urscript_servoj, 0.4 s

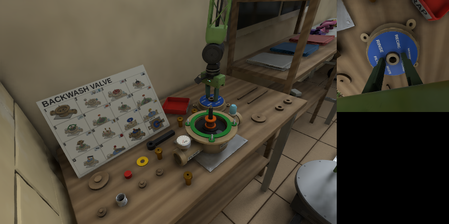R joints 17 61 113 2 6 -57, 749 -210 42, 0 0 -100, 61 -79 0, 40. Torso joints 861. Base. Camera 911 567 529, 7 -82 -57, -99 -1 -11
servoj([0.2975, 1.0635, 1.9705, 0.0339, 0.1104, -0.9936])
rq_move(156)
set_torso([0.861])
set_base([0.000, 0.000, 0.0000])

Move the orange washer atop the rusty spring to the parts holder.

servoj([0.2827, 1.0131, 1.9876, 0.0260, 0.1431, -0.9708])
rq_move(124)
set_base([0.000, 0.000, 0.0003])
